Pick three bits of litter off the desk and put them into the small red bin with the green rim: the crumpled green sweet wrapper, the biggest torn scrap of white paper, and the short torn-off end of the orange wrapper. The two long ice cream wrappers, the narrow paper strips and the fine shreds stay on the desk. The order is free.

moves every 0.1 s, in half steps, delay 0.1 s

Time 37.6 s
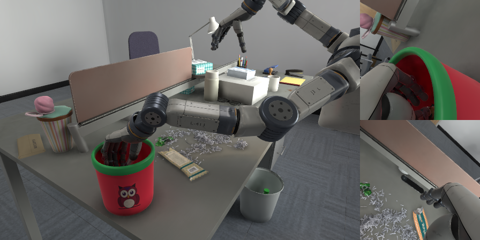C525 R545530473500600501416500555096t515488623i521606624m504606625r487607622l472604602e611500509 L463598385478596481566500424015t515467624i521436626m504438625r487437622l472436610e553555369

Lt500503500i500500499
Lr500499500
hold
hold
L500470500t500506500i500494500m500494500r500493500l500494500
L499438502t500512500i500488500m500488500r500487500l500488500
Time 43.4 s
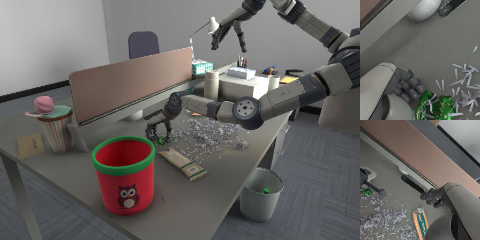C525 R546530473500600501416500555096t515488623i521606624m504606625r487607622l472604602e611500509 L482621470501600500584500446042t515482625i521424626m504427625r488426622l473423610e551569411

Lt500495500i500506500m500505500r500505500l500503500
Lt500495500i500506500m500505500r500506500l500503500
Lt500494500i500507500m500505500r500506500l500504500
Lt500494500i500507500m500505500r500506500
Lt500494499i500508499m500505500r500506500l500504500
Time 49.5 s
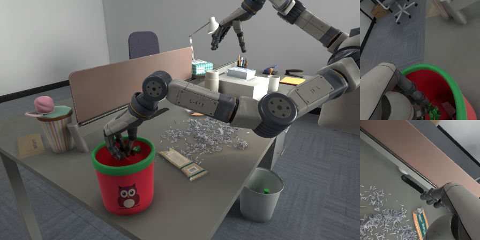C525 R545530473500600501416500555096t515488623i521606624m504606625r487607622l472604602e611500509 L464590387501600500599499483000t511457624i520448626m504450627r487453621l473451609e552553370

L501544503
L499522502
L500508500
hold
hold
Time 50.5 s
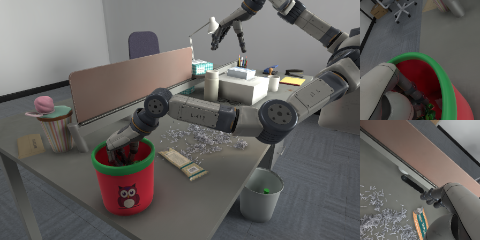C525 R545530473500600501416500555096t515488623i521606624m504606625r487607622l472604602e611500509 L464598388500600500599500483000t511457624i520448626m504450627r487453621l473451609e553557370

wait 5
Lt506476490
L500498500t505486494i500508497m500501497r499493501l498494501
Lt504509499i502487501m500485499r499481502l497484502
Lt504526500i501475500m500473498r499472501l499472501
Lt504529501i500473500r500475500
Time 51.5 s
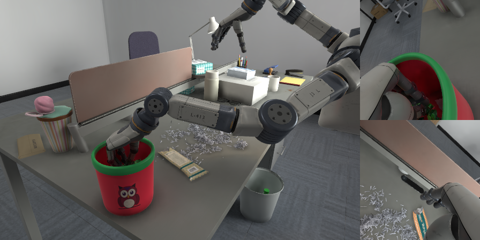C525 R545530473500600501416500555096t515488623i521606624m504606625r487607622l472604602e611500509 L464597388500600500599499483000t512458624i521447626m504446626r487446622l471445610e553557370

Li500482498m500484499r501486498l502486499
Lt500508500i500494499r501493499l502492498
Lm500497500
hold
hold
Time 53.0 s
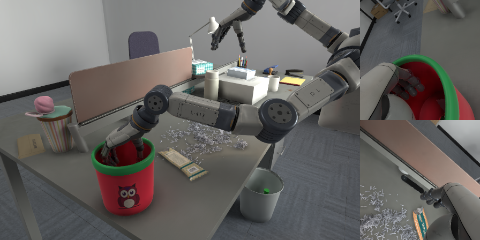C525 R545531473500600501416500555096t515488623i521606624m504606625r487607622l472604602e611500509 L464595388501600500599499483050t515486625i521421626m504421625r487420622l473418609e553556370

L504414498
L511406486
L521406473
L532418459
L542432444
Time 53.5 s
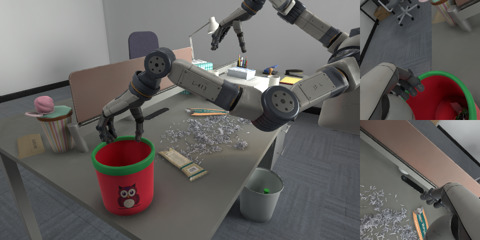C525 R545530473500600501416500555096t515488623i521606624m504606625r487607622l472604602e611500509 L467572385500600500599500483050t515486625i521421626m504421625r487420622l473418609e552548368

L544452440
L545464443502500501500
L538474453
L530480462
L515490479
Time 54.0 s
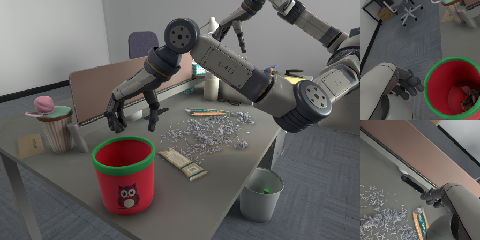C525 R545530473500600501416500555096t515488623i521606624m504606625r487607622l472604602e611500509 L478559369499600500599501484050t515486625i521421626m504421625r487420622l473418609e560542355

L505496491
hold
hold
hold
hold
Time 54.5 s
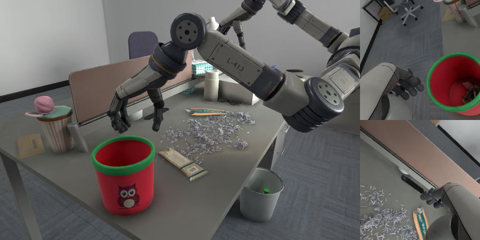C525 R545530473500600501416500555096t515488623i521606624m504606625r487607622l472604602e611500509 L480557367500600501599500484050t515486625i521421626m504421625r487420622l473418609e562541353

hold
hold
hold
hold
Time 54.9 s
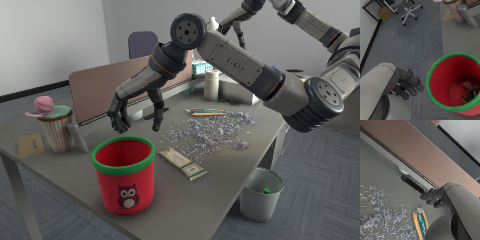C525 R545530473500600501416500555096t515488623i521606624m504606625r487607622l472604602e611500509 L480557367500600500599500484050t515486625i521421626m504421625r487420622l473418609e562541353

hold
hold
hold
hold
hold
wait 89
done
